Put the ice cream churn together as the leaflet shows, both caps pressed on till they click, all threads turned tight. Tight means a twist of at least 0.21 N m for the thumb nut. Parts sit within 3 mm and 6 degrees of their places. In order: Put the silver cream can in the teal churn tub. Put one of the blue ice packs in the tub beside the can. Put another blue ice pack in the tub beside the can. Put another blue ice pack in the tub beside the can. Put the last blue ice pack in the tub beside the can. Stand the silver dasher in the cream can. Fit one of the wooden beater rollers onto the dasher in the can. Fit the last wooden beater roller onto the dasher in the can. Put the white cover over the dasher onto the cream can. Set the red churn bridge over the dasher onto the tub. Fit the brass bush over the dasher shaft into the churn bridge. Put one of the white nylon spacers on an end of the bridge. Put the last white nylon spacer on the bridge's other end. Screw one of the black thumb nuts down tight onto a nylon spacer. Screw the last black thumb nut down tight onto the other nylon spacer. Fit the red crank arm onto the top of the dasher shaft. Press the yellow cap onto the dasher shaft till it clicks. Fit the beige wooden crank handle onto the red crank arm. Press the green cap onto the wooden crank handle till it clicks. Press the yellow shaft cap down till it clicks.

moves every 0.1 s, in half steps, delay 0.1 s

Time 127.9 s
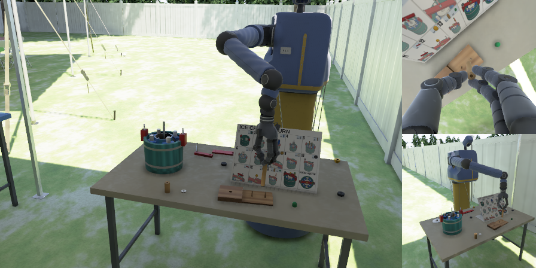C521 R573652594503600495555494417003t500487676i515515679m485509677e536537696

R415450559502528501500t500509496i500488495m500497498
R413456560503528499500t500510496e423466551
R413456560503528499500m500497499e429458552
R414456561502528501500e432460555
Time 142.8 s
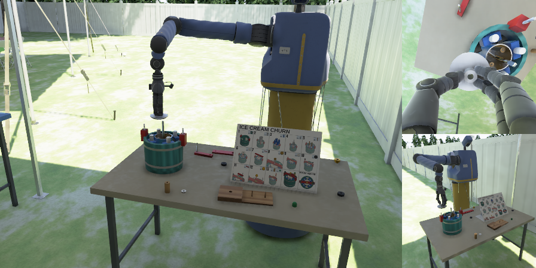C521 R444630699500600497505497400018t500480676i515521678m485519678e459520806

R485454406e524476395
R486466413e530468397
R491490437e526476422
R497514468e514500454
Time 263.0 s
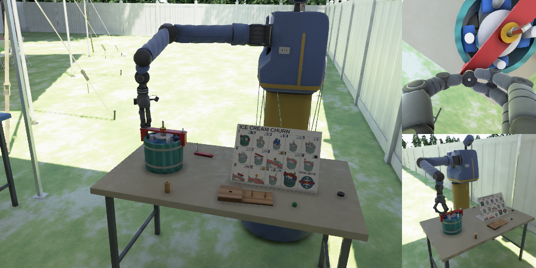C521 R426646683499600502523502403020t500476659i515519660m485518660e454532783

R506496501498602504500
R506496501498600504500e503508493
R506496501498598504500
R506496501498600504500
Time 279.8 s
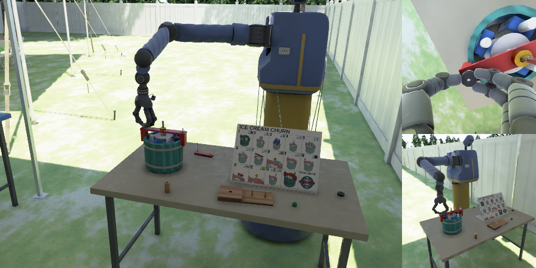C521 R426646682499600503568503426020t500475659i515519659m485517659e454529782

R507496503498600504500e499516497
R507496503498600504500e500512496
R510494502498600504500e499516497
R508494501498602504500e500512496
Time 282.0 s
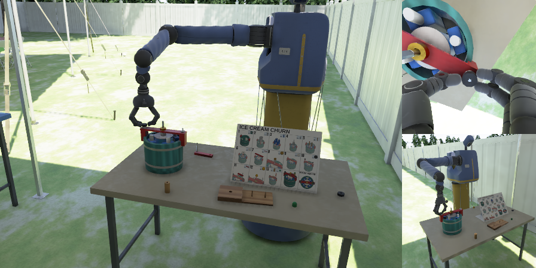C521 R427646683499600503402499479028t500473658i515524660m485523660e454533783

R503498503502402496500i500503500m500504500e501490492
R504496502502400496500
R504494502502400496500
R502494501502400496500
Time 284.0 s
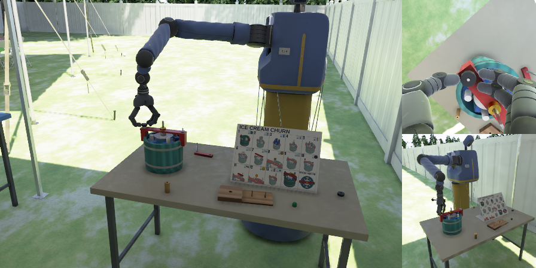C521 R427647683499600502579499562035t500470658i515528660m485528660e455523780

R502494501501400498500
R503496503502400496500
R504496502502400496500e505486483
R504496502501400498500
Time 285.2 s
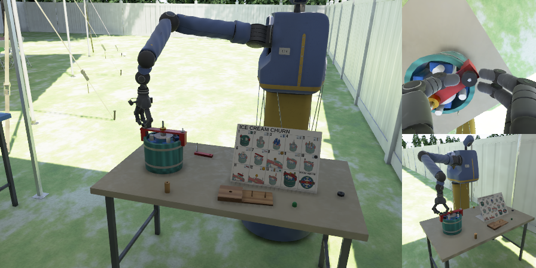C521 R426647683499600503447497585035t500471658i515528660m485528660e457515777

Ri500495500m500495500e498516499
R505496502t500499500i500494500m500495500
R503498503500502500500i500494500m500495500e498522495
Ri500500499m500495500e498522495
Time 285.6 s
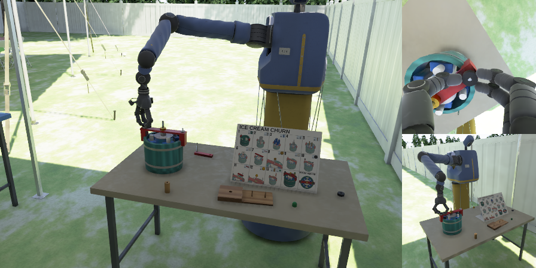C521 R427647683499600503447497585025t500475659i515522661m485522660e456517778

R504498502500504500500m500495500
R504496500499528502500m500495500e498526495
R504496500499558502500t500503499i500498500m500499499
R504496502498580504500t500508497i500494498m500495497
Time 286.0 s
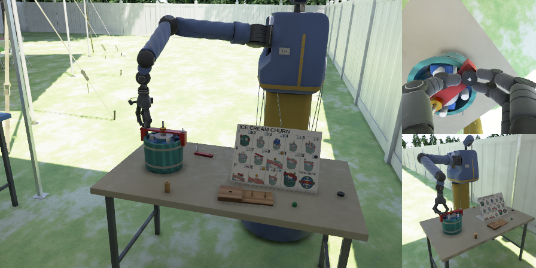C521 R427647683499600503460497592024t500473659i515523660m485518661e455520779

R504496502498592504500t500513494i500489496m500490494
R504496502498598504500t500515492i500488494m500488493
R504496502498600504500m500489494e500514496
R503494503498600504500t500515493i500488495m500489495
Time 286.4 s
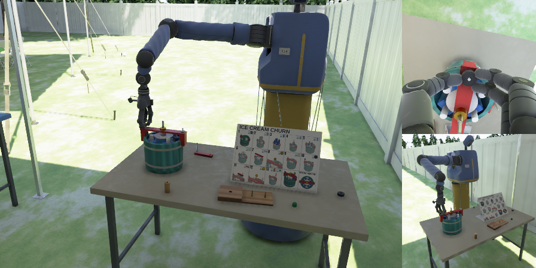C521 R427647683499600503525498597019t500476658i515520659m485516659e455525781

R503494503498594504500e501504492
R505494504498590504500t500516492
R505494504498594504500
R504496506498600504500
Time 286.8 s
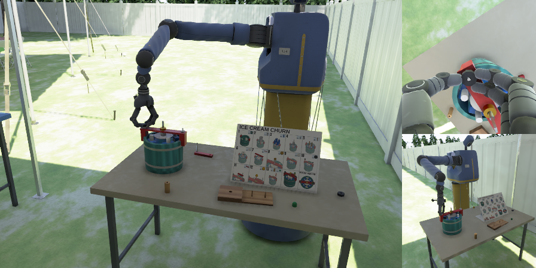C521 R427647682498600503581500558019t500476659i515519659m485515659e455525781

R506496507498600504500e501512494
R506496507498600504500e501510494
R507496505498602504500e500516496
R508496506498598504500e500518496
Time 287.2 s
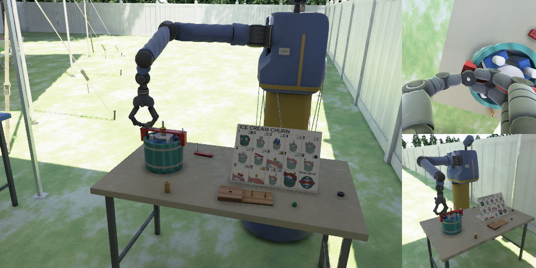C521 R426647682499600503599502489019t500476659i515519659m485515659e454528781

R508496506498586504500e501514494
R509496504498572504500e501510494
R509496504498566504500
R510496502499564502500
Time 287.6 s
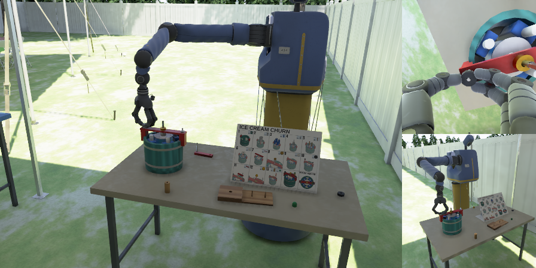C521 R426647683499600503575503434019t500476659i515519659m485515659e454530782

R510496502499566502500e501508494
R510496502498566504500t500517490m500491496e502494495
R510496502498564504500e501494492
R513494501498564504500e501504492
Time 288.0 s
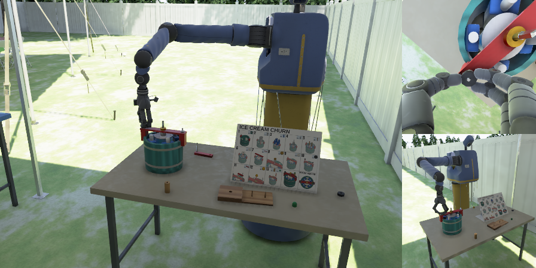C521 R426647683499600502537503407019t500476659i515519659m485515659e454530782

R513496501498566504500e501504492
R511498500499558502500
R511496500499536502500
hold
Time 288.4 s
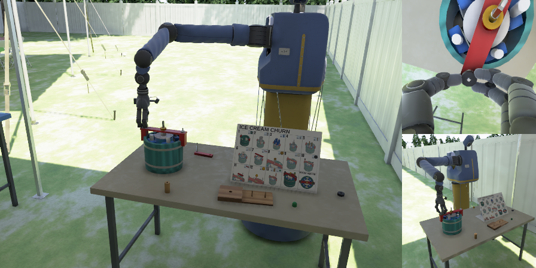C521 R426647683499600502494502400019t500476659i515519659m485516660e454530783

R512496499
hold
R512496499502504501500t500518490i500488495m500489495
R512496499502524501500t500518489i500488494m500488495
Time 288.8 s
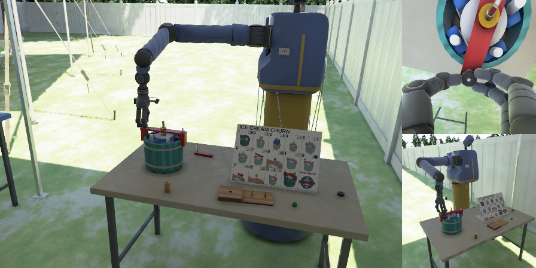C521 R426647683499600502491502400019t500476659i515519659m485516660e454531783

R512496499501544503500
R510496498499554502500e503494488
R510496498499556502500e503488484
R512494497499554502500
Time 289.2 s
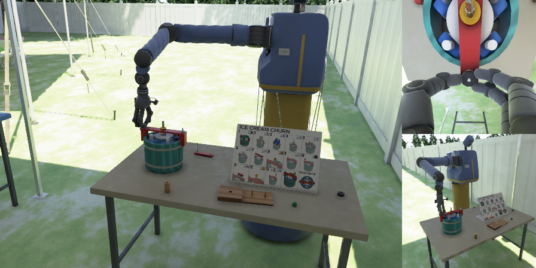C521 R426647684499600502460502408018t500476658i515519659m485516660e454530783

R512496497501550503500
R511496496501530503500
hold
R511494496500502500500
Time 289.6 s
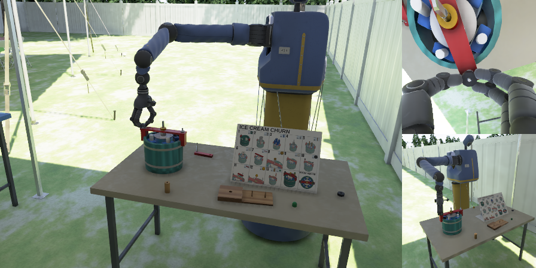C521 R426647684499600503436501423019t500477658i515519659m485516660e454530783

hold
R504496502
hold
hold
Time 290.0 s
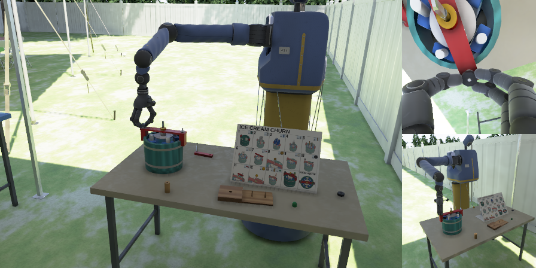C521 R426647684499600502436501423019t500477658i515519659m485516660e454530783

hold
R501496503500500500500
hold
hold
hold
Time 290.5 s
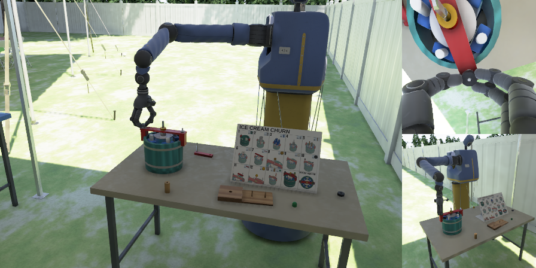C521 R426647684499600502436501423018t500477658i515519659m485516660e454530783

Rt500516490i500488495m500489494
Rt500508496i500494498m500495498
Rt500499500i500500501m500500501
Rt500498500i500501500m500501500
Rt500497500i500503500m500503500
R503498503t500497499i500504499m500504499
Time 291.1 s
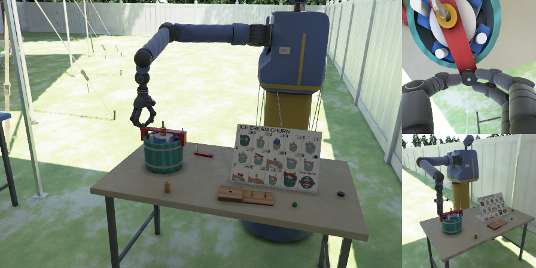C521 R426647684499600502436501423023t500474659i515521659m485518661e454530783

Rt500494500i500507500m500511499
Rt500497500i500507501m500509500
Rt500499500i500505501m500506500
Rt500501500i500500501
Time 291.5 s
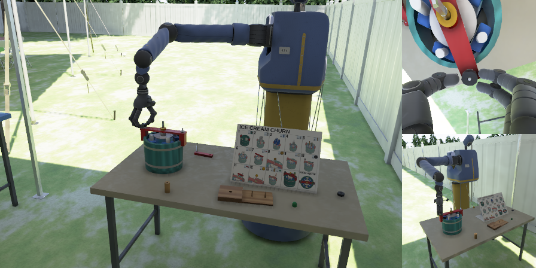C521 R426647684499600502436501423036t500469658i515528660m485527660e454530783

hold
Rt500501500
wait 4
R504496500
hold
hold
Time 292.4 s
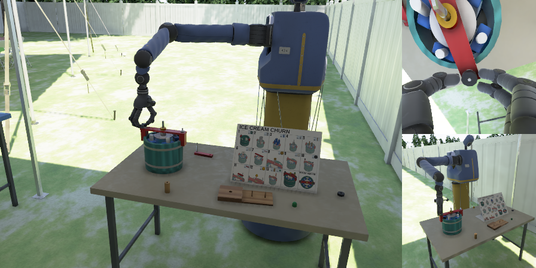C521 R426647684499600502436501423034t500471658i515527660m485528660e454530783

hold
R508468497e504478486
R518438493500498500500t500499500i500501500m500501500e504466491
R545422483499490502500e503468493
R569430478500480500500e504476486
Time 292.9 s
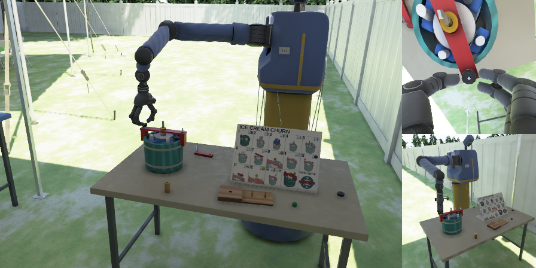C521 R427641683499600502436501423035t500471658i515528660m485528660e454526783

R592450470500474500500e508466473
R604474467500470500500e510466467
R609490465500470500500
R609496465501470498500
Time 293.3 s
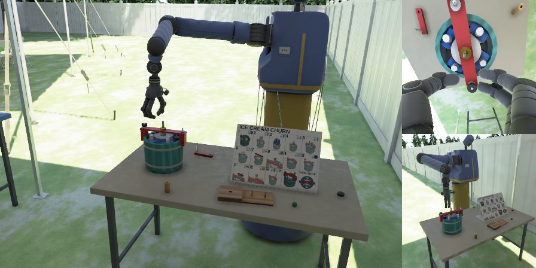C521 R445631677498600501451500413036t500470658i515528660m485529660e455519781

R609502465501470498500
R612506464501470498500e514494449
R611508466498470499500e515496446
R612508464498468499500e517494446
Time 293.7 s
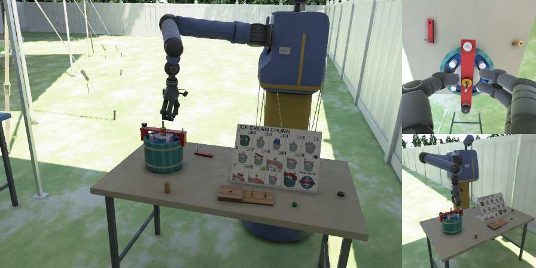C521 R467632669497600501471501404036t500470658i515528660m485529660e457518772

R611510466499470497500e519500441
R609510465499470497500e523500438
R610508463499470497500
R609510467500470500500
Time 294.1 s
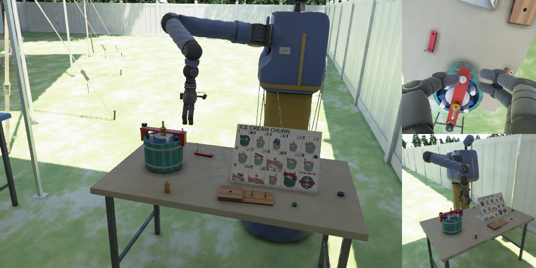C521 R491635661498600500493500400036t500470658i515528660m485529660e462516759

R609510467498470499500e531502430
R610510463499470497500e533500429
R609510465499470497500e539502426
R611510466499470497500e541506426
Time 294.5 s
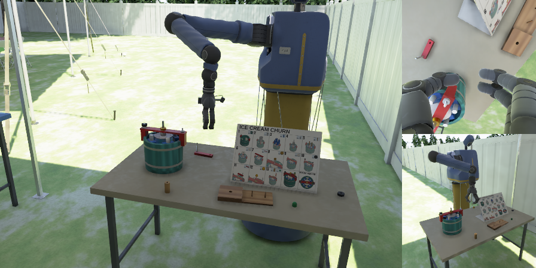C521 R513638653498600499516500401036t500470658i515528660m485529660e468515744

R609510465498470499500e542506429
R609508465498470499500e547506427
R609510467500470500500e553506425
R609510465501470498500e554508427
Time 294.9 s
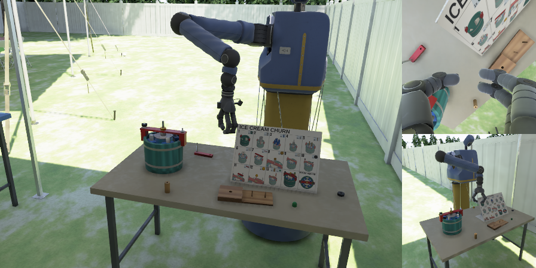C521 R536640645498600499537499407036t500470658i515528660m485529660e478515728

R612510464499470497500e558510427
R612510464498470499500e562508429
R609510465498470499500e566508430
R609510467501470498500e569510432
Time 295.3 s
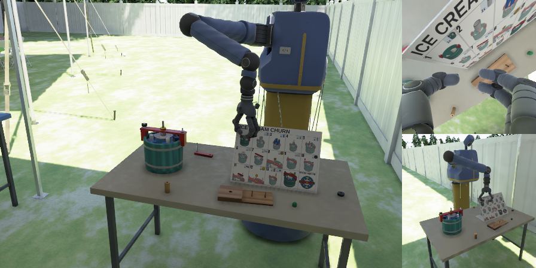C521 R559643637499600498557499418036t500470658i515528660m485529660e491516711

R607510466501470498500e573512434
R609510465498470499500e573512438
R609510465498470499500e579512439
R610510463498470499500e583514440
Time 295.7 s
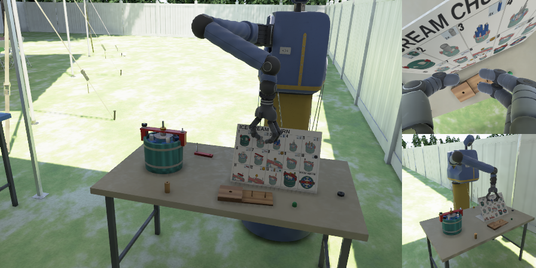C521 R582646630500600499573499432036t500470658i515528660m485529660e507517697

R609510465498470499500e586512444
R609510465498470499500e589512447
R609510465499470497500e592512451
R609510465499470497500e594512454
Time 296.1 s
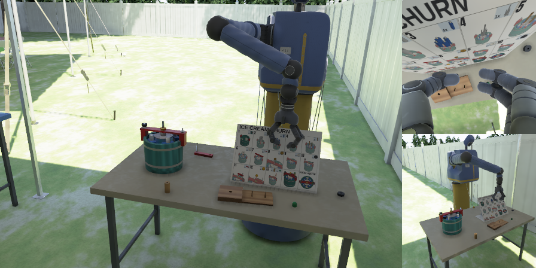C521 R605649622501600499587499450036t500470658i515528660m485529660e526519684

R609510465498470499500
R609512465500470500500
R609516465500472500500
R609520465498472499500
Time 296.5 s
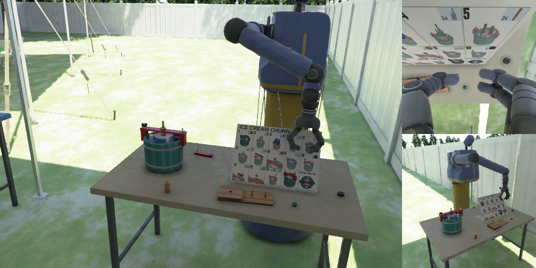C521 R628652614502600499596498470036t500470658i515528660m485529660e547521675

R606528468498470499500
R601534468498470499500
R599548469498472499500
R592560470498474499500
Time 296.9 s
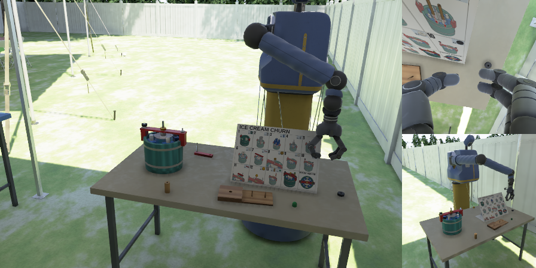C521 R650658607502600500600498492036t500470658i515528660m485529660e570527669

R579574474498476499500
R565586481498478499500
R546598485498482499500
R528600491498486499500
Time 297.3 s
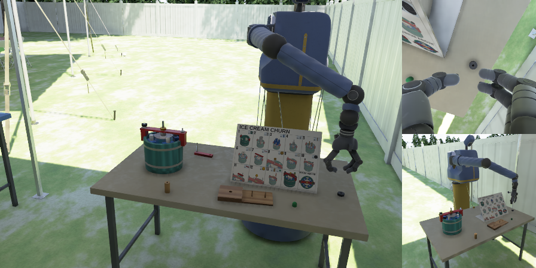C521 R667673601502600501599497510036t500470658i515528660m485529660e592539667

R514584498498492499500e535586511
R504560502496496498500e509574508
R497532503e500546504
R497512503
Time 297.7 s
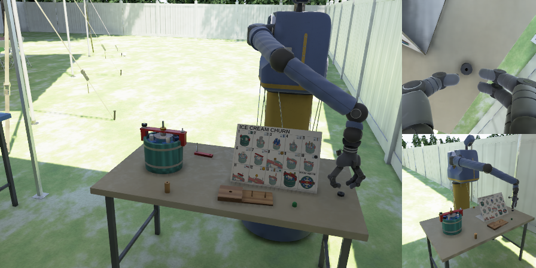C521 R671691599503600501598497517036t500470658i515528660m485529660e601555669

hold
R499498502500500500500
hold
R501498503
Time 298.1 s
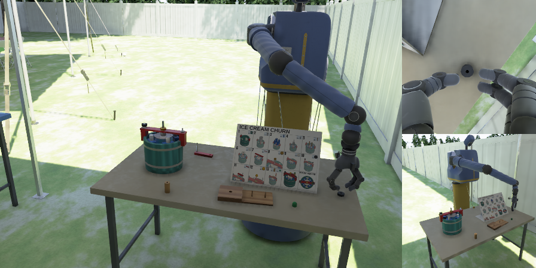C521 R671693599503600500598497517036t500470658i515528660m485529660e600557669

hold
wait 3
R499498502
R498498504
R498498504
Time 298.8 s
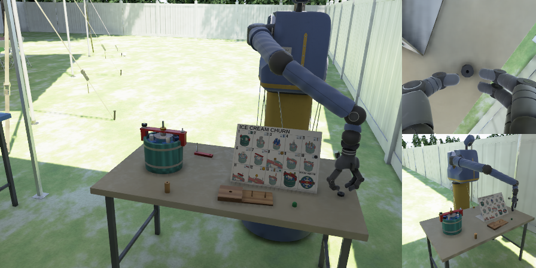C521 R671693599503600501598497517036t500470658i515528660m485529660e600557669

hold
hold
R494518504
R489536506
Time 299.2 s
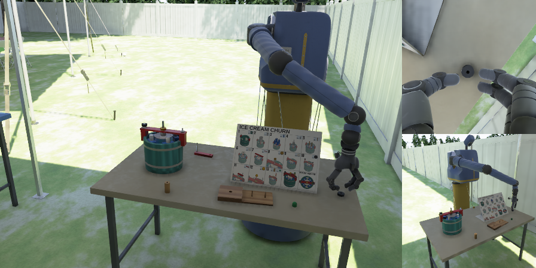C521 R670693599503600500598497517036t500470658i515528660m485529660e599557669

R491542505
R497532501
R499518502
R499504502
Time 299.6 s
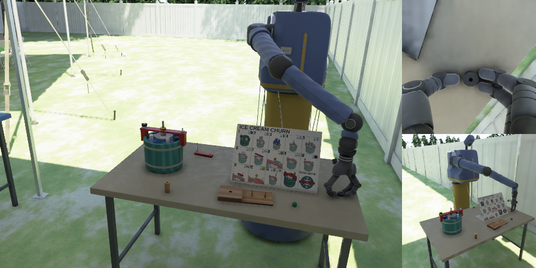C521 R669702600503600501598497517036t500470658i515528660m485529660e600563670

hold
Rt500505501i500495500m500496500
Rm500495500
Rt500505500i500495500m500495500
Rt500503500i500495500m500495500
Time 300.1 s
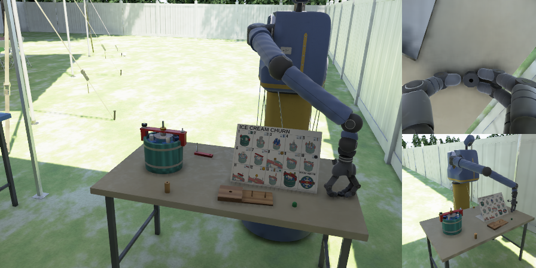C521 R669702600503600501598497517030t500473659i515525660m485526660e601563670

Ri500495500m500495500
Rt500502500i500495500m500495500
Rt500498500i500499500m500499500
Rt500502498i500497498m500498498
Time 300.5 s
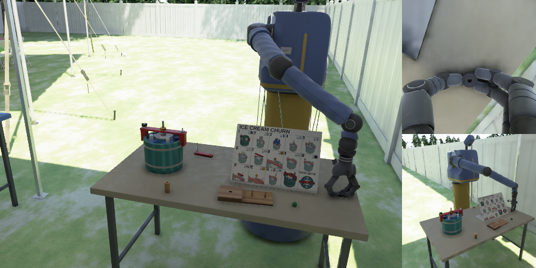C521 R669702600503600501598497517022t500476659i515520661m485521661e601563670

Rt500506496i500495497m500496497
Rt500509496i500493497m500494497
Ri500494497
Rt500508497i500492497m500493498
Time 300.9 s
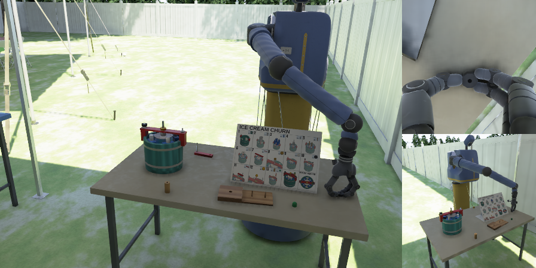C521 R669702600503600501598497517020t500477657i515519660m485520659e601563670

hold
Rt500508497
hold
R499492502
R499470502500498500500
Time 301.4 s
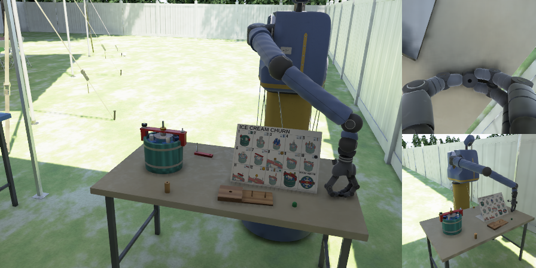C521 R669702600503600501598497517020t500477658i515519660m485519660e601563670

R499442502500496500500
R498412504500494500500
R493394506500490500500e473426486
R479388508502486501500e462416492
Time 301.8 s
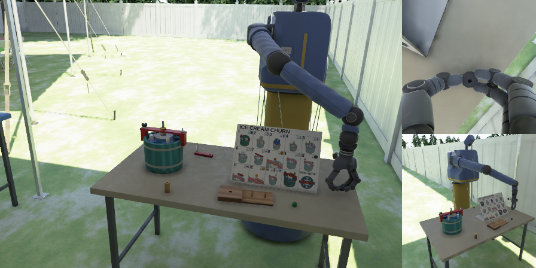C521 R669692600503600500598497520020t500477658i515519660m485519660e596556669

R470388513502484501500e455418493
R454396519502482501500e440424498
R441404524502480501500e429422502
R429414528503476499500
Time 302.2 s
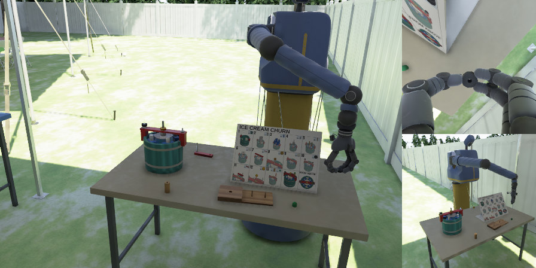C521 R662669602503600500595498531020t500477658i515519660m485519660e584537667

R420426533503474499500
R410438535502474501500
R405448537502472501500e412448522
R400458539502470501500e412450527
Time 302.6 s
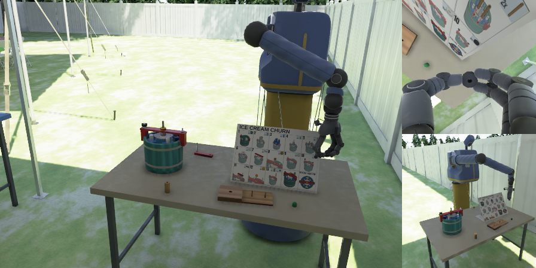C521 R646653609503600500588498547020t500477658i515519660m485519660e565522670

R399468541504472500500e415454530
R397474540504472502500
R397476540502470501500
R396480542502470501500
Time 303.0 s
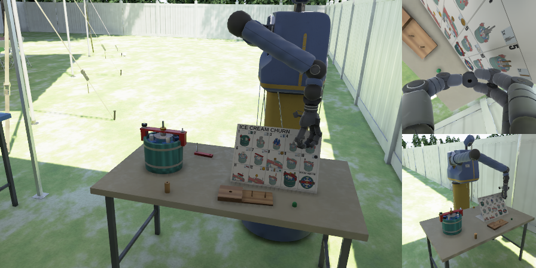C521 R624646617502600501576497565020t500477658i515519660m485519660e546511677

R395480541502470501500e418470543
R399480541502470501500e426466544
R397478540502470501500e427470547
R399480541502472501500e428474549
